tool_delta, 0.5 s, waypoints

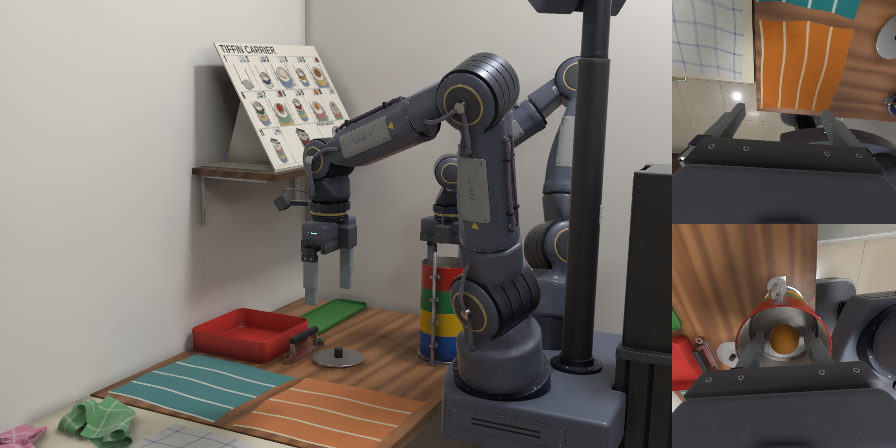R 240 444 1790, 0 100 0, 87 0 -49, 56. L -9 378 1417, 0 100 0, 47 0 88, 110. Base. Camera 625, 0 18 98, 100 -1 0

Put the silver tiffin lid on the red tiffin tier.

R500494456 B500500500
